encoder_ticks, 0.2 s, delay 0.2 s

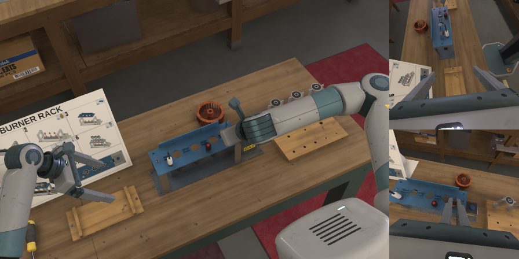R joints 90 35 -88 124 -129 89 86, 646 -111 181, 64 4 -77, 6 -100 -1, 11. L joints 72 54 -55 89 108 -91 125, 633 297 196, 0 -56 -83, -100 0 0, 120. Torso joints 657. Base. Camera -32 235 1162, 58 -21 -78, -41 -91 -6
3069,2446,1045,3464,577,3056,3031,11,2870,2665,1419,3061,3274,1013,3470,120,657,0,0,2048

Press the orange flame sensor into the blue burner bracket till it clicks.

3068,2448,1045,3465,575,3054,3030,0,2870,2665,1419,3061,3274,1013,3470,120,657,0,0,2048
